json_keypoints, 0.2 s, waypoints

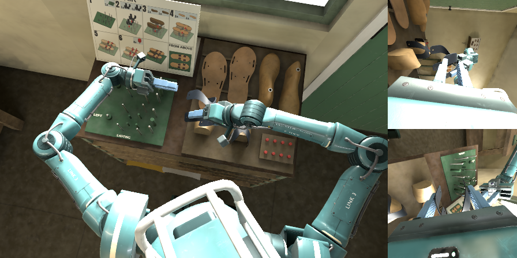R 408 92 1063, 3 67 -74, -4 74 67, 72. L 492 201 1085, -2 -100 0, -18 0 98, 24. Base. Camera 137 66 1951, 25 5 -97, 19 -98 0
{"right": {"points": [404.5, 11.2, 1151.7, 410.4, 57.8, 1032.0, 406.4, 126.0, 1093.8]}, "left": {"points": [494.0, 321.2, 1085.6, 488.1, 201.2, 1106.7, 495.8, 201.2, 1063.8]}, "base": [0.0, 0.0, 0.000]}

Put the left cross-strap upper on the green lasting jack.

{"right": {"points": [405.7, -1.3, 1151.0, 411.7, 67.2, 1044.4, 406.4, 118.2, 1108.6]}, "left": {"points": [493.5, 312.9, 1086.6, 487.6, 192.9, 1107.7, 495.4, 193.0, 1064.8]}}
